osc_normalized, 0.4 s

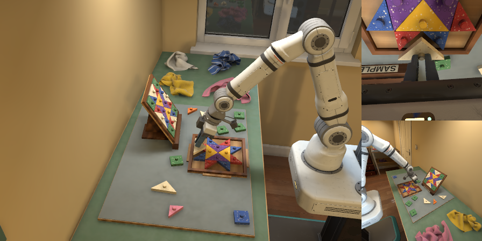R 574 50 73, 37 3 -93, -11 99 -1, 12. Base. Camera 522 1093 925, 10 -81 -58, -99 -13 2

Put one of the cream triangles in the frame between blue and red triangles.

[0.008, 0.000, -0.037, 0.000, 0.000, 0.000, 0.86, 0.000, 0.000, 0.000]
